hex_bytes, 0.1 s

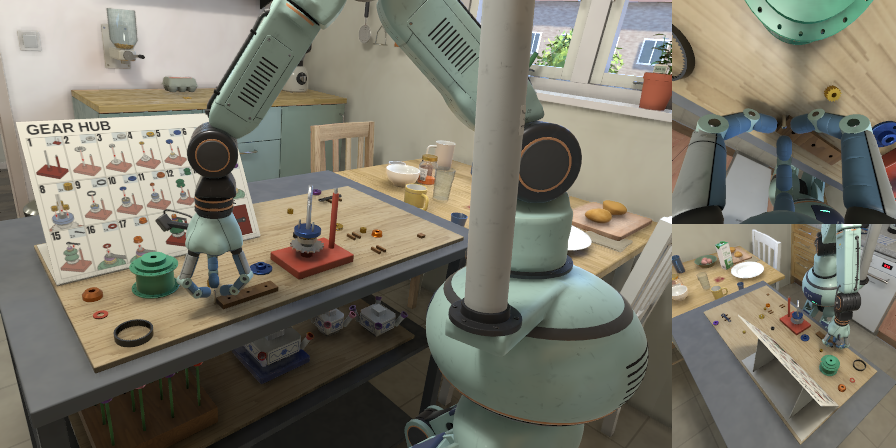R -175 430 682, -1 100 0, 67 1 74, 18, tips 0 -17 133, 15 8 133, -15 9 133. Base. Camera 466, 3 39 92, 100 -8 0

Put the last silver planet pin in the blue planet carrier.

8017FD81D801804807DF7800800800800800800800800800800800800
